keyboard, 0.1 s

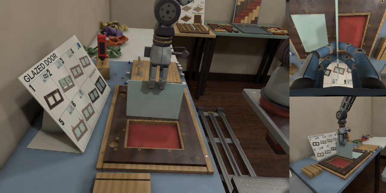R 60 357 656, -4 100 0, 1 0 -100, 0, tips 19 -7 146, 18 6 146, -18 6 146, -18 -7 146. Base. Camera 1356, 3 53 85, 100 -5 0

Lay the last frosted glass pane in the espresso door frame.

> d1 f5
